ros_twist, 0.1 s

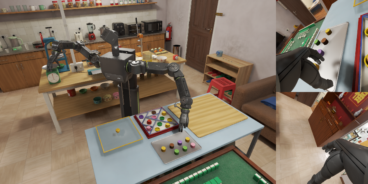R 359 -439 400, 0 0 -100, 100 0 0, 81, tips 13 -10 103, 18 89 104, 3 90 105, -11 90 102, -24 88 86. L 285 673 62, 0 -1 -100, -99 -15 1, 52, tips 13 -7 105, 20 -72 105, 5 -72 105, -8 -34 56, -18 -33 50. Base. Camera 1255 842 934, -76 -40 -50, -45 89 -4

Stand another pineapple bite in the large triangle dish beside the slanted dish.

right_twist: {linear: {x: 0.000, y: 0.000, z: 0.000}, angular: {x: 0.00, y: 0.00, z: 0.00}}
right_gripper: {position: 0.081}
right_thumb: {thumb_x: 0.000, thumb_y: 0.000, thumb_z: 0.000}
right_index: {index_x: 0.000, index_y: 0.000, index_z: 0.000}
right_middle: {middle_x: 0.000, middle_y: 0.000, middle_z: 0.000}
right_ring: {ring_x: 0.000, ring_y: 0.000, ring_z: 0.000}
right_little: {little_x: 0.000, little_y: 0.000, little_z: 0.000}
left_twist: {linear: {x: 0.108, y: 0.127, z: -0.032}, angular: {x: -0.02, y: -0.02, z: 0.61}}
left_gripper: {position: 0.053}
left_thumb: {thumb_x: 0.000, thumb_y: 0.000, thumb_z: 0.000}
left_index: {index_x: 0.000, index_y: 0.000, index_z: 0.000}
left_middle: {middle_x: 0.000, middle_y: 0.000, middle_z: 0.000}
left_ring: {ring_x: 0.000, ring_y: 0.000, ring_z: 0.000}
left_little: {little_x: 0.000, little_y: 0.000, little_z: 0.000}
cmd_vel: {linear: {x: 0.000, y: 0.000}, angular: {z: 0.00}}
